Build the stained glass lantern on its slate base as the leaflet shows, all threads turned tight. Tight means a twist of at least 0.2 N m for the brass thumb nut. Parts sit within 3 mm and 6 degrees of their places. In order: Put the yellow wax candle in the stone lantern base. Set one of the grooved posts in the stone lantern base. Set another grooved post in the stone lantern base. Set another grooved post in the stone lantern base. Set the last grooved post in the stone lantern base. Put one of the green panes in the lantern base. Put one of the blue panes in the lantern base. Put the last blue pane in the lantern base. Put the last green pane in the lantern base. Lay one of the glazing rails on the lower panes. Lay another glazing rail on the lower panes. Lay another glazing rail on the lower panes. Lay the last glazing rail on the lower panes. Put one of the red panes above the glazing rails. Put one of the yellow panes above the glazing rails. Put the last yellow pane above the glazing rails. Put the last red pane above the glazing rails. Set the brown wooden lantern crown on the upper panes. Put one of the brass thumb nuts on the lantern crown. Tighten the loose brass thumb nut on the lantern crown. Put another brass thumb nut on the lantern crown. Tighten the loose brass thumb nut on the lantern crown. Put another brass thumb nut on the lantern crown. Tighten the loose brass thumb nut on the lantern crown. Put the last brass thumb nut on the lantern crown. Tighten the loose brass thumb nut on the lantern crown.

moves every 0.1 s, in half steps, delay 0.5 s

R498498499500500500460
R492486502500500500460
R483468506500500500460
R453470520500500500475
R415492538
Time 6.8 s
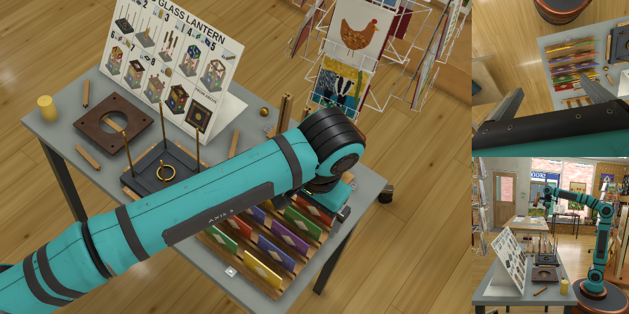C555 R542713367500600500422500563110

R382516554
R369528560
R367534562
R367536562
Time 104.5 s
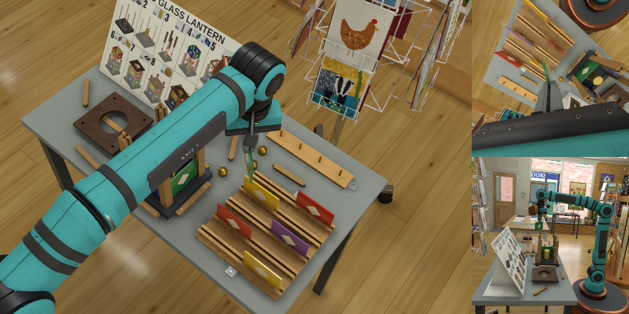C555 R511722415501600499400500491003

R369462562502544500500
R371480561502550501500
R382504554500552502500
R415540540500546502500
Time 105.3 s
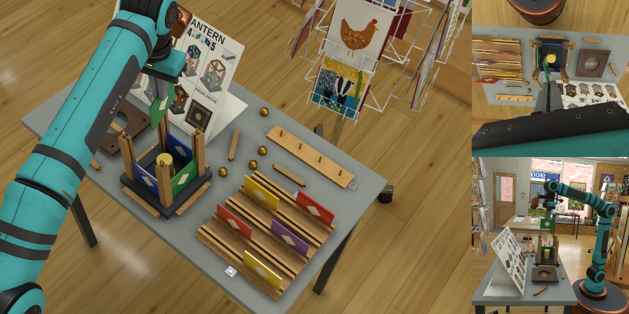C555 R464709437501600500412501547003

hold
hold
hold
hold
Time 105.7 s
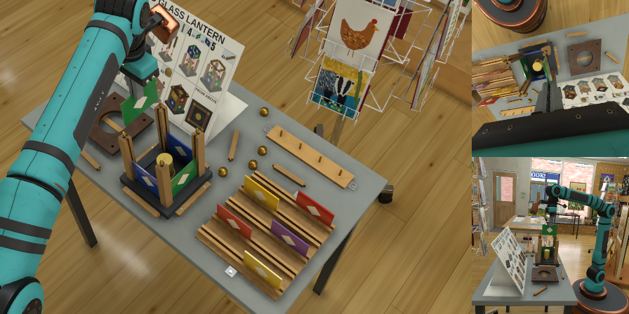C555 R455720441500600500423500564003

hold
R501498496
hold
R501496496
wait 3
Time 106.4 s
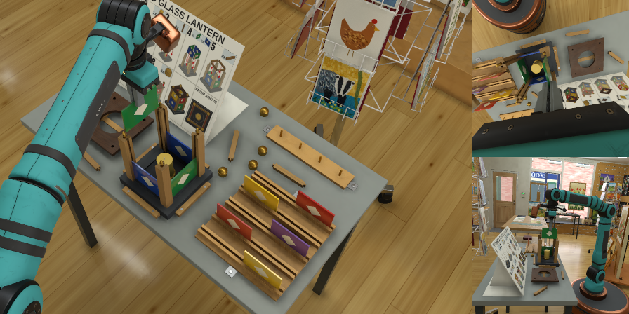C555 R455724442500600500423500564003

R501504496502500500500
R501508496
R501510496
R499510496
R499508496
R499506496
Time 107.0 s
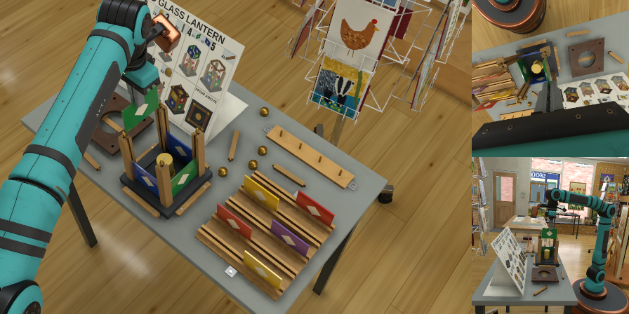C555 R455724441500600500423500564003

R500502498
hold
hold
hold
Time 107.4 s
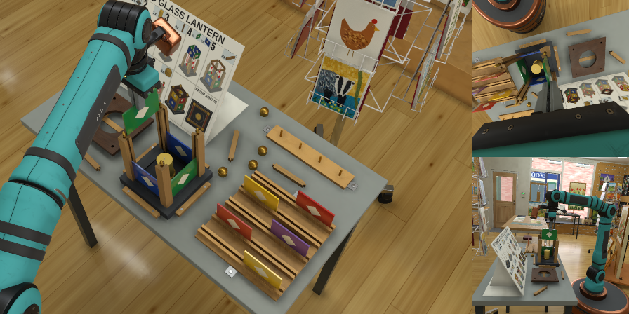C555 R455726441500600500423500564003

R500516498
R500536498
R500566498
R499586496
R501600496
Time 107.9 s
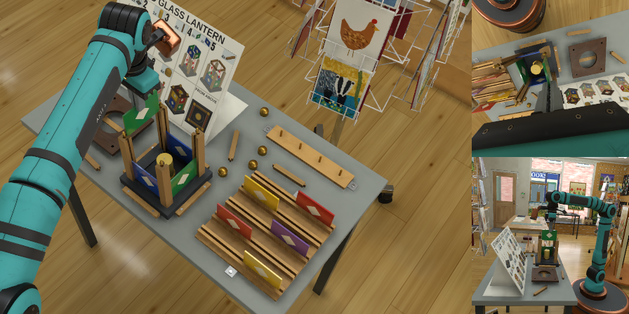C555 R455727441500600500423500564003

R501604496
R500602498
R500598498
R500580498
